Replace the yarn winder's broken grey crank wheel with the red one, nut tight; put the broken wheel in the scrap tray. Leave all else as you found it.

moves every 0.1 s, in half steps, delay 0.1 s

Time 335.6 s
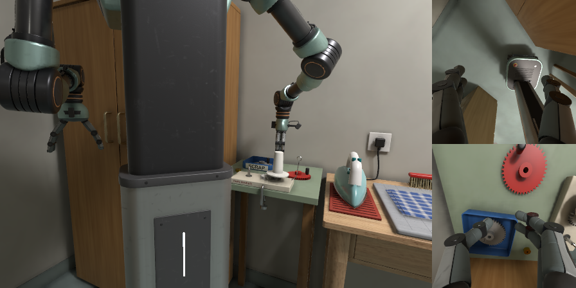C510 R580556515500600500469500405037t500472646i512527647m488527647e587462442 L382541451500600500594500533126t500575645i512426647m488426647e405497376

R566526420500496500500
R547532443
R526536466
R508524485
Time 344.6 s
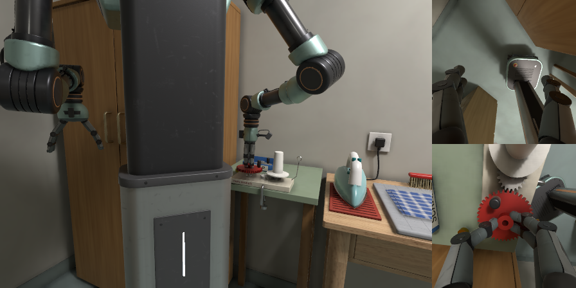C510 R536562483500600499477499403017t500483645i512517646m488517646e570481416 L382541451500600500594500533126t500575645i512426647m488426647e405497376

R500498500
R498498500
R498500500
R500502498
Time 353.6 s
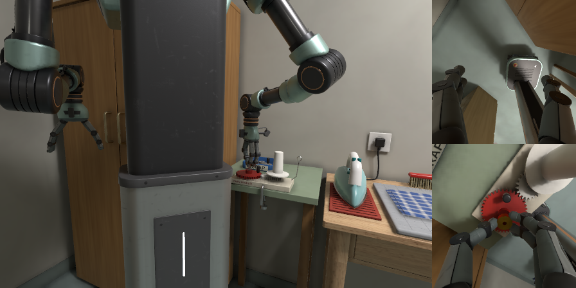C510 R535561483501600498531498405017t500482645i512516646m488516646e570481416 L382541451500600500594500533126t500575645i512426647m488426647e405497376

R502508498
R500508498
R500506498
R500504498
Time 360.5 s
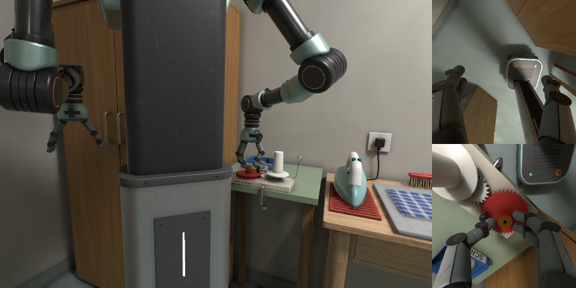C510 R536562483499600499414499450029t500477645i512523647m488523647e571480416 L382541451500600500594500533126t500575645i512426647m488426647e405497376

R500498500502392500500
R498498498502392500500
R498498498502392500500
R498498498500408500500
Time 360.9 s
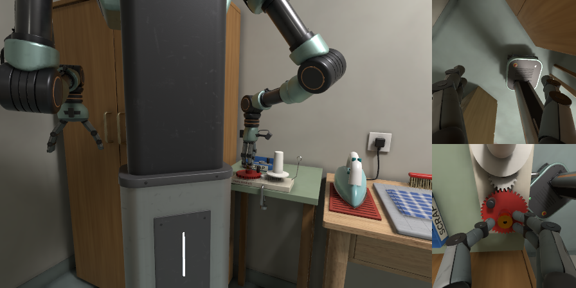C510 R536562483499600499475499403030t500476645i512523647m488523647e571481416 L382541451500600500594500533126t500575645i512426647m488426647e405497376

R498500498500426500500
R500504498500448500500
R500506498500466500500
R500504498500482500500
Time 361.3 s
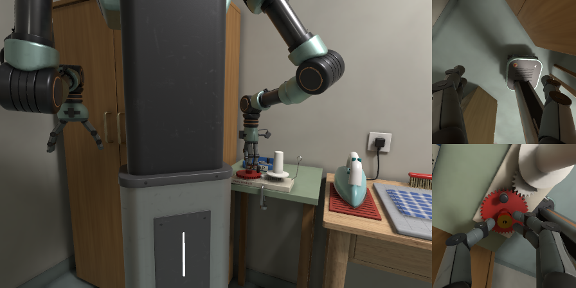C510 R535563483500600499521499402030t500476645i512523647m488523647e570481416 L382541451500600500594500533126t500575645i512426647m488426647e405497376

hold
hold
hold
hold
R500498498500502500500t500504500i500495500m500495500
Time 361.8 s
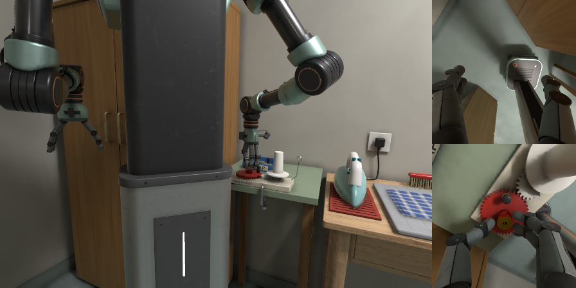C510 R535563483500600499528499404030t500476645i512523647m488523647e569482416 L382541451500600500594500533126t500575645i512426647m488426647e405497376

R500498498500506500500
R500498498500508500500t500504500i500495500m500495500
R500498498502506500500t500504500i500495500m500495500
R500498498502508500500t500504500i500495500m500495500
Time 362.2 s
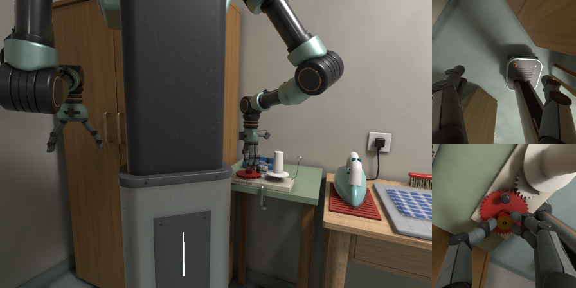C510 R535563483500600499524499403021t500480645i512518647m488518647e569482416 L382541451500600500594500533126t500575645i512426647m488426647e405497376

R500500498500512500500t500500501i500499500m500499500
R500500500500528500500t500505498i500496498m500495498
R502500500500550500500t500511495i500492496m500491496
R502498500500576500500t500515493i500489495m500488495
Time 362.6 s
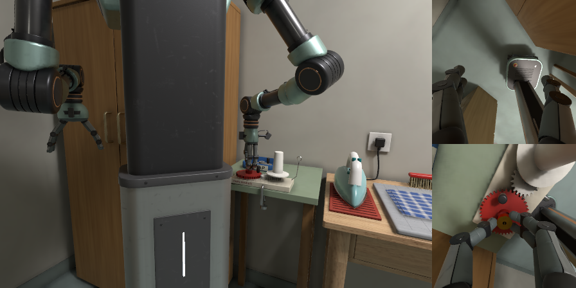C510 R536563483500600499504499400018t500481645i512516646m488517647e569482416 L382541451500600500594500533126t500575645i512426647m488426647e405497376

R502498498500600500500t500514494
R502498498500610500500t500514495i500489497m500488496
R502498498500614500500
R502498498500614500500
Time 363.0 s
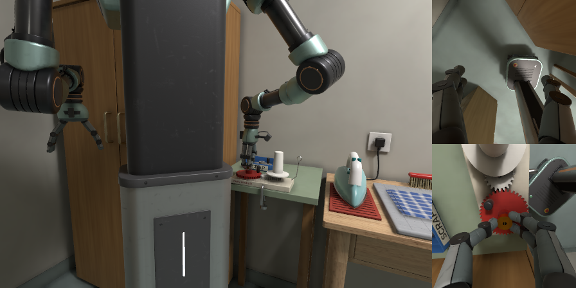C510 R536564483499600499434499425017t500482645i512516646m488517647e570481415 L382541451500600500594500533126t500575645i512426647m488426647e405497376

R502498498500614500500
R502498498500612500500
R501498496500614500500
R499498496500614500500
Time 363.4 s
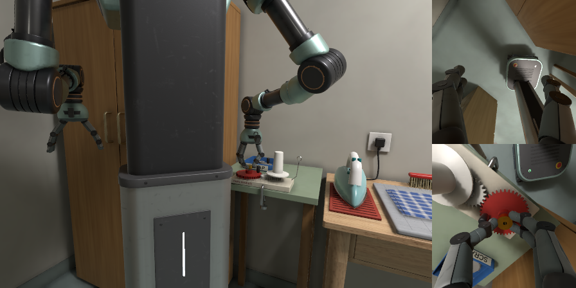C510 R536563483499600500401499488017t500482645i512516647m488517647e571481415 L382541451500600500594500533126t500575645i512426647m488426647e405497376

R499498496498614500500
R499498496500614500500
R500498498500614500500
R499498496500612500500
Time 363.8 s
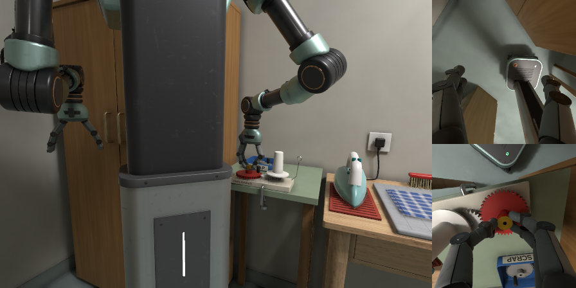C510 R536564482499600501423499564017t500482645i512516647m488517647e571481414 L382541451500600500594500533126t500575645i512426647m488426647e405497376

R499498496500616500500
R500498498500614500500
R500498498500614500500
R500498498500614500500
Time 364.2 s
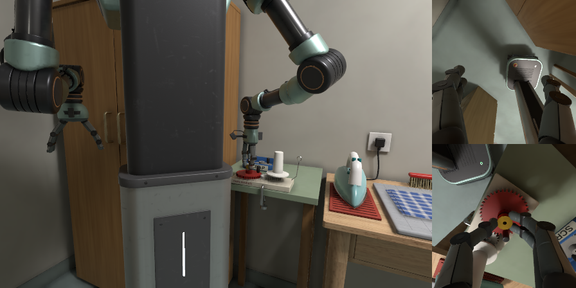C510 R535564482500600501506499600017t500482645i512516647m488516647e570481414 L382542451500600500594500533126t500575645i512426647m488426647e405497376

R500498498500612500500
R500498498500612500500
R500498498500612500500
R500498498500612500500
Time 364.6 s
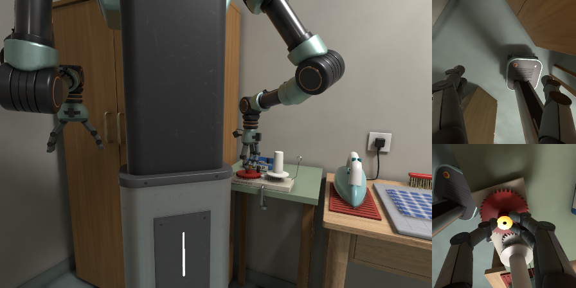C510 R535564482501600501570498571017t500482645i512516647m488516647e569482414 L382542451500600500594500533126t500575645i512426647m488426647e405497376

R500498500500614500500
R500498500500614500500
R500498500500612500500
R500498500500612500500
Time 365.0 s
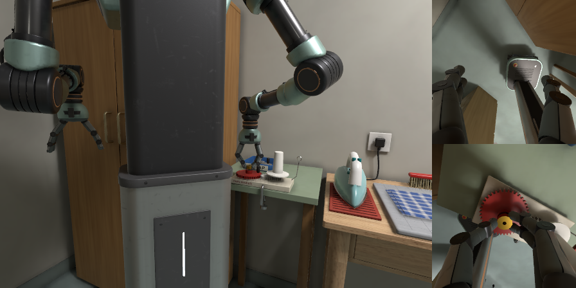C510 R535564483502600500599498486017t500482645i512516647m488516647e568482415 L382541451500600500594500533126t500575645i512426647m488426647e405497376

R500498500500610500500
R500498500500592500500
R500498498500564500500
R500498498500534502500
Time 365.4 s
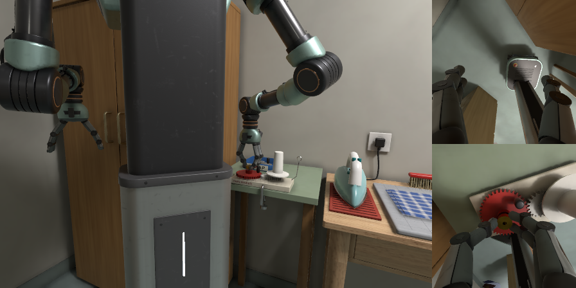C510 R535564483501600499573498432017t500482645i512516647m488516647e568482415 L382541451500600500594500533126t500575645i512426647m488426647e405497376

hold
R500498498500502500500
hold
hold
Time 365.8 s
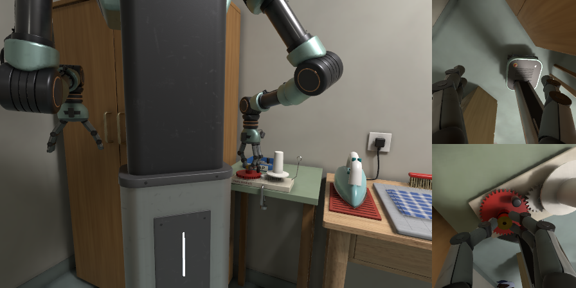C510 R535564483501600499566499425017t500482645i512516647m488516647e568482415 L382541451500600500594500533126t500575645i512426647m488426647e405497376

R500498498500496500500t500511496i500492497m500491497
R500498498502494500500t500504499i500497499m500497499
R500498498502492500500t500499500i500501500m500501500
R500498498500488500500t500498500i500502500m500502500
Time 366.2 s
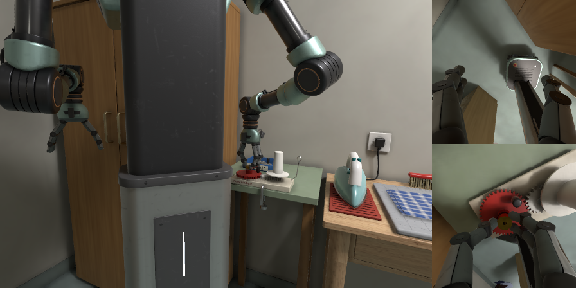C510 R535564483501600499569499427019t500481646i512517647m488517647e568482415 L382541451500600500594500533126t500575645i512426647m488426647e405497376

R500494498500472500500t500497500i500503500m500503500
R500490498500450500500t500496500i500504500m500504500
R500490498500424500500t500496500i500505500m500505500
R499496496500404500500t500498500
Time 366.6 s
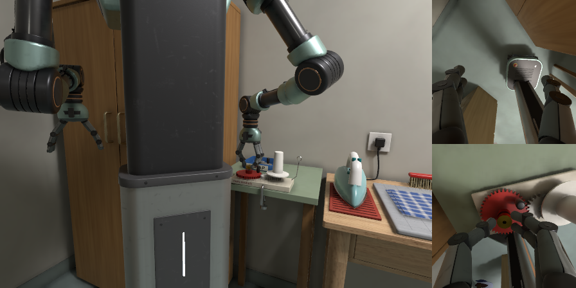C510 R535562483501600499590499456027t500476646i512521647m488521647e569482415 L382541451500600500594500533126t500575645i512426647m488426647e405497376

R499498496500392500500
R499498496500390500500
R500498498500390500500
R500498498500392500500
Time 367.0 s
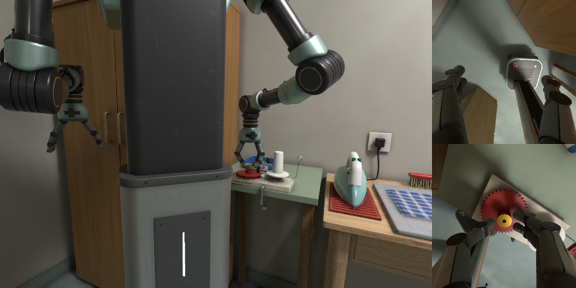C510 R535562482502600500595499532030t500476646i512523647m488523647e569482414 L382541451500600500594500533126t500575645i512426647m488426647e405497376

R500498498500388500500
R502498498500388502500
R502498498500390502500
R502500498502390500500
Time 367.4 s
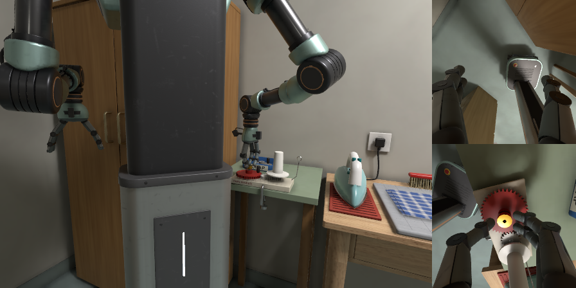C510 R535562482501600501551499586030t500476646i512523647m488523647e570481414 L382541451500600500594500533126t500575645i512426647m488426647e405497376

R502500498502388500500
R502498498500390500500
R502498498500388500500
R500498498500390500500
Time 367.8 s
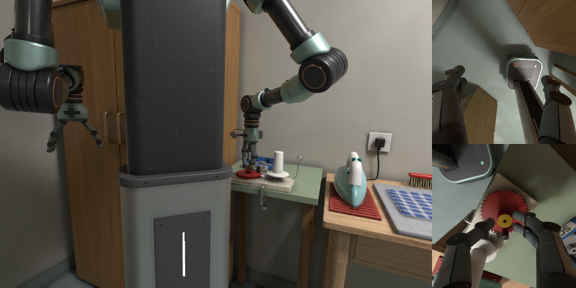C510 R536562482499600501464499593030t500476646i512523647m488523647e571480414 L382541451500600500594500533126t500575645i512426647m488426647e405497376

R500498498500388500500
R500498500500388500500
R502498500500390500500
R500498500502388500500
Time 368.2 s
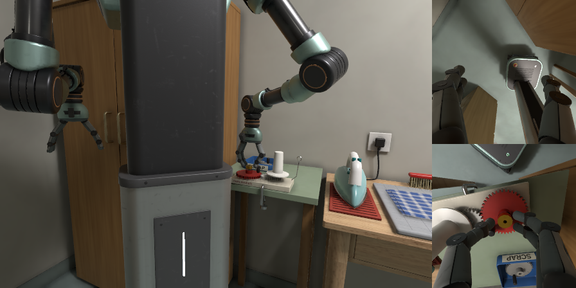C510 R536562482499600500408499539030t500476646i512523647m488523647e572480415 L382541451500600500594500533126t500575645i512426647m488426647e405497376

R500498500502388500500
R500500500500390500500
R500500500500388500500
R498498500500390500500
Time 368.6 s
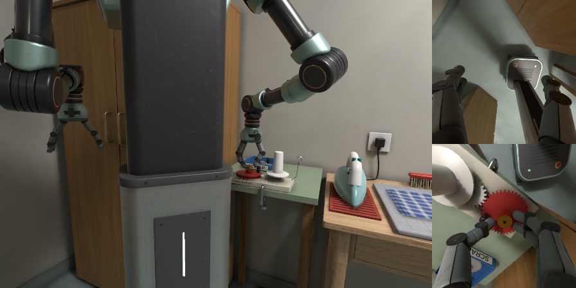C510 R536562483499600500409499459030t500476645i512523647m488523647e572480416 L382541451500600500594500533126t500575645i512426647m488426647e405497376

R498498500500390500500
R498498500502388500500
R498498500502390500500
R498498498500392500500
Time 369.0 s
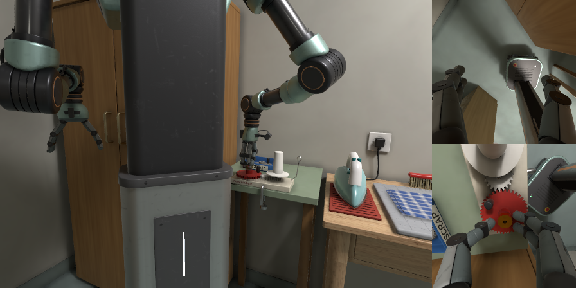C510 R536562483499600499457499410030t500476645i512523647m488523647e571481416 L382541451500600500594500533126t500575645i512426647m488426647e405497376

R500498498500408500500
R500500498500426500500
R500504498500448500500
R500508498500466500500
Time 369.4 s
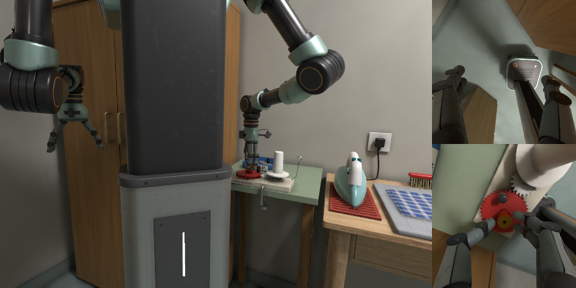C510 R535563483500600498521498402030t500476645i512523647m488523647e570481416 L382541451500600500594500533126t500575645i512426647m488426647e405497376

R500506498502482500500
hold
R500498498500500500500
hold
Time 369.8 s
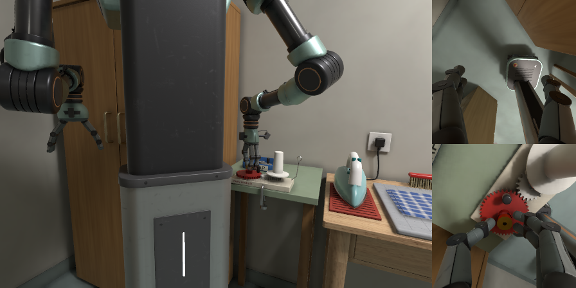C510 R536564483500600499529499404030t500476645i512523647m488523647e569482415 L382541451500600500594500533126t500575645i512426647m488426647e405497376

R500498498
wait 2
R500498498500502500500t500505500i500494500m500494500
R500498498500506500500
R500498498500508500500t500505500i500494500m500494500
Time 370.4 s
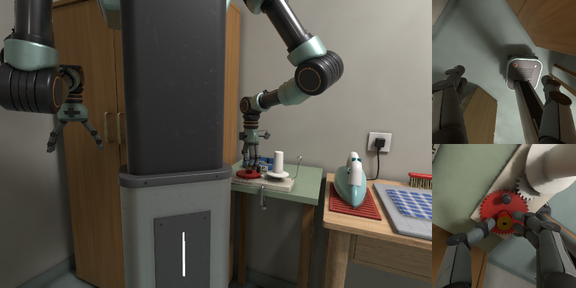C510 R535564483500600499528499404026t500478646i512521647m488521647e569482415 L382541451500600500594500533126t500575645i512426647m488426647e405497376

R500498498500506500500i500494500m500494500
R500498498500506500500t500499500i500494500m500494500
R500498498500512500500t500503499i500497499m500497499
R500498500500530500500t500510497i500494497m500494497
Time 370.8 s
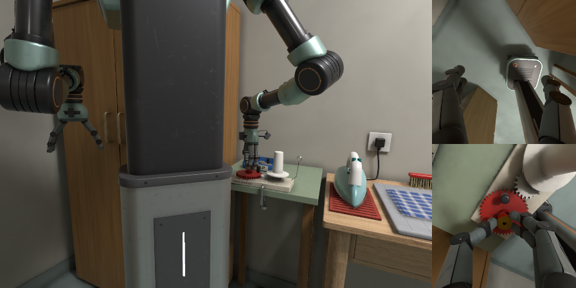C510 R535564483500600498522498403020t500479646i512516648m488516648e569482415 L382541451500600500594500533126t500575645i512426647m488426647e405497376

R500500500502550500500t500516494i500491496m500491496
R500500500500576500500t500517493i500489495m500489495
R500498498500598500500i500488495m500487495
R502498498500610500500t500515494
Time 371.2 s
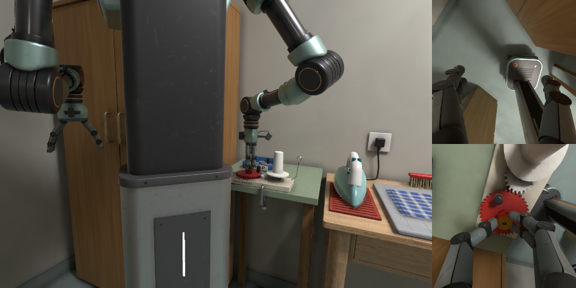C510 R536564483500600499479499402017t500482645i512516647m488516647e570482416 L382541451500600500594500533126t500575645i512426647m488426647e405497376

R502498498500614500500
R502498498500614500500
R502498498500612500500
R500498498500614500500
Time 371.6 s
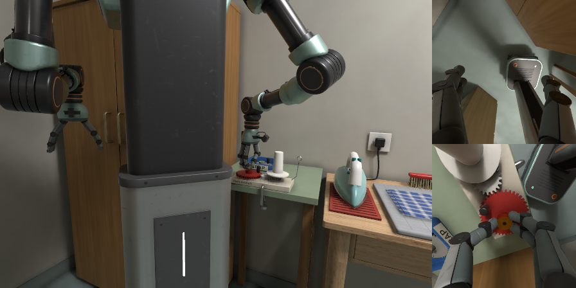C510 R536564483499600500414499449017t500482645i512516647m488516647e570481415 L382541451500600500594500533126t500575645i512426647m488426647e405497376

R499498496500614500500
R499498496500612500500
R499498496500614500500
R499498496500612500500
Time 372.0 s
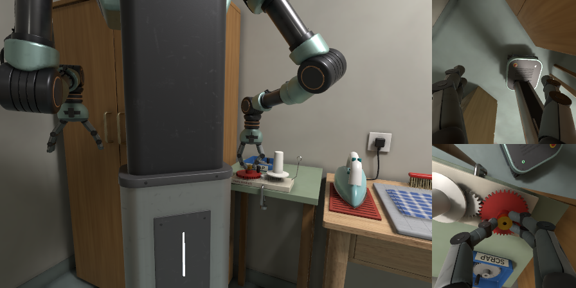C510 R536564482499600501404499529017t500482645i512516647m488516647e570481414 L382541451500600500594500533126t500575645i512426647m488426647e405497376

R499498496500612500500
R499498496500614500500
R499498496500616500500
R500498498500616500500
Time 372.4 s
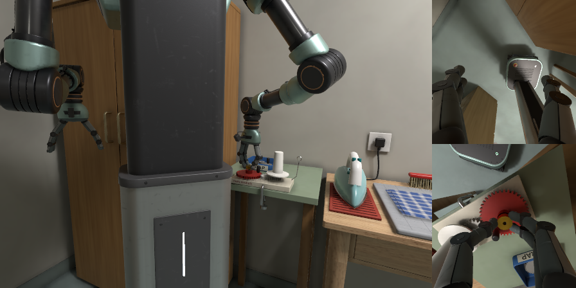C510 R536564482500600502446499584017t500482645i512516647m488516647e570481414 L382541451500600500594500533126t500575645i512426647m488426647e405497376

R500498498500614500500
R500498498500612500500
R500498498500614502500
R500498498500614502500
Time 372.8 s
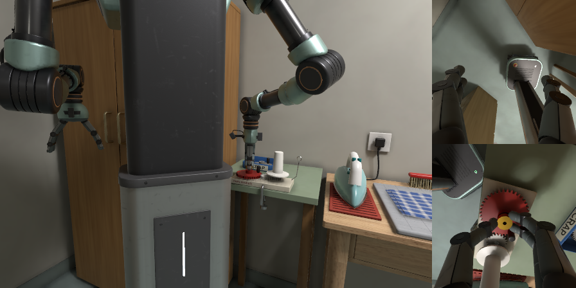C510 R535564482501600501536498593017t500482645i512516647m488516647e569482414 L382541451500600500594500533126t500575645i512426647m488426647e405497376

R500498498500614500500
R498498498500616500500
R498498498500612500500
R500498498500612500500
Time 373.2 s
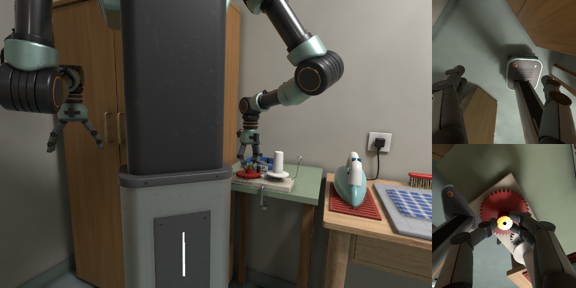C510 R535564483501600501589498546017t500482645i512516647m488516647e568482414 L382541451500600500594500533126t500575645i512426647m488426647e405497376

R500498498500612500500
R500498500500614500500
R500498500500610500500
R500498498500592500500
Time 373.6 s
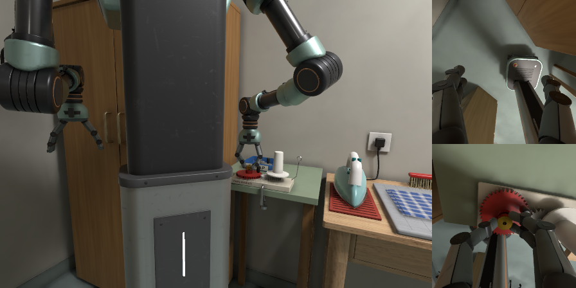C510 R535564483501600500590499457017t500482645i512516646m488516646e568483415 L382541451500600500594500533126t500575645i512426647m488426647e405497376

R500498498500564500500
R500498498500536500500
R500498498500512500500
hold
